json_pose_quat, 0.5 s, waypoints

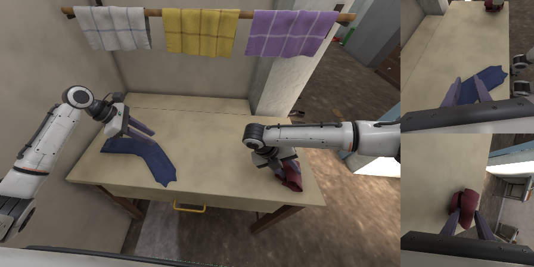R 444 -301 820, -1 -69 -72, -1 -72 69, 44. L 509 240 880, 19 -53 -83, -94 -33 0, 38. Base. Head 6 49. Camera 148 8 1340, 66 7 -75, 10 -100 0
{"right": {"position": [0.444, -0.301, 0.820], "rotation": [0.374, 0.927, -0.005, -0.003], "gripper": 0.044}, "left": {"position": [0.509, 0.240, 0.880], "rotation": [0.169, 0.780, -0.551, 0.241], "gripper": 0.038}, "base": [0.000, 0.000, 0.000], "head": [0.099, 0.850]}

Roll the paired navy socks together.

{"right": {"position": [0.444, -0.300, 0.825], "rotation": [0.370, 0.929, -0.006, -0.004]}}
